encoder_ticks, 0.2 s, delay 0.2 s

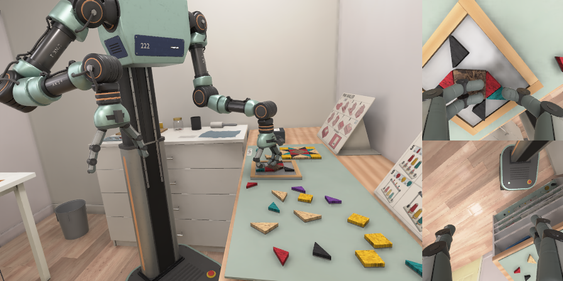R joints -25 40 134 36 -101 -63, 285 -317 212, 0 0 -100, 0 100 0, 126, tips 0 -75 146, 12 74 147, -12 74 147. L joints 3 -2 82 -2 -84 75, 428 226 35, 0 0 -100, -27 -96 0, 27, tips 0 23 129, 12 -21 131, -12 -21 131. Torso joints 919. Base. Camera 888 -605 390, -66 72 -24, 75 66 -8
1769,2500,3572,2459,902,1329,126,0,-75,146,12,74,147,-12,74,147,2079,2029,2978,2029,1090,2897,27,0,23,129,12,-21,131,-12,-21,131,919,0,0,2048

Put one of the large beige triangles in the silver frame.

1769,2500,3572,2459,902,1329,126,0,-75,146,12,74,147,-12,74,147,2078,2029,2993,2028,1075,2892,28,0,23,130,12,-21,131,-12,-21,131,919,0,0,2048
